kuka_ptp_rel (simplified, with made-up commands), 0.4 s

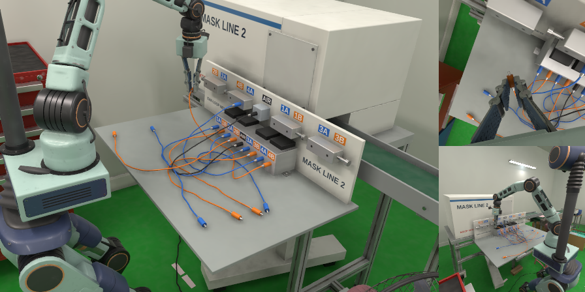R joints -48 30 -33 88 21 62 -32, 527 237 177, 7 6 -100, 67 -75 0, 12. Torso joints 294. Base. Camera -151 -991 696, 48 73 -48, 85 -53 5

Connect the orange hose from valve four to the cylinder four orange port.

PTP_REL {A1 0.91, A2 2.48, A3 -4.99, A4 -1.82, A5 2.76, A6 1.01, A7 10.84}
GRIP(0.4)
SET_torso({t1 1.0})
